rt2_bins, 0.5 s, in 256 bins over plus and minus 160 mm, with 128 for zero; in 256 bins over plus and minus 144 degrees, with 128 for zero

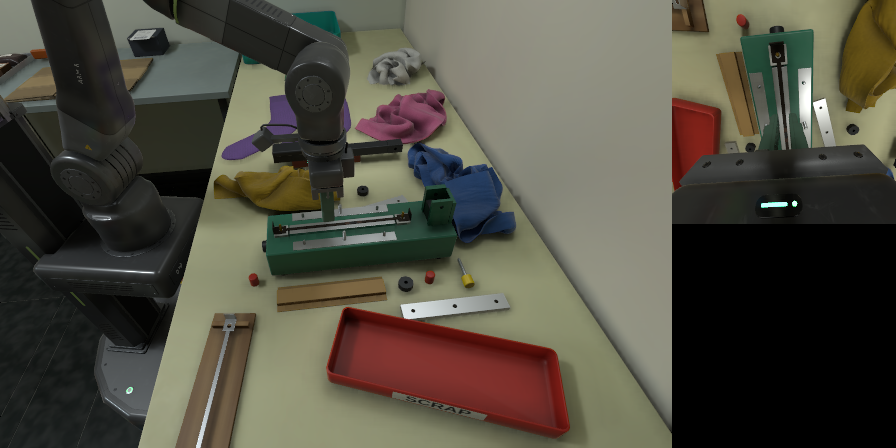R 521 -80 109, 0 0 -100, -20 98 0, 14. Base. Camera 597 -527 529, -10 70 -71, 99 10 -4

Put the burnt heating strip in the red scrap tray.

0 128 128 114 128 128 128 223 128 128 128
